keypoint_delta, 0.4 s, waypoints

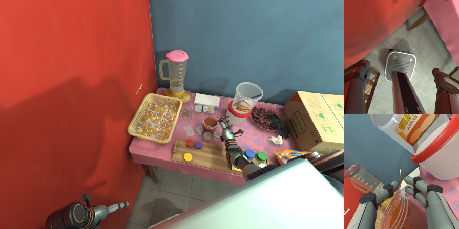R 311 752 553, -3 0 100, 68 73 2, 11, tips 0 -14 146, 12 14 147, -12 14 147. L -249 733 63, 15 98 12, 83 -19 52, 126, tips 0 75 145, 12 -74 147, -12 -74 147. Base. Camera 863, 0 79 62, 100 0 0

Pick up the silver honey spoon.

R500500500507508500493492500t500504500i500492500m500492500 L500500500 B500500500
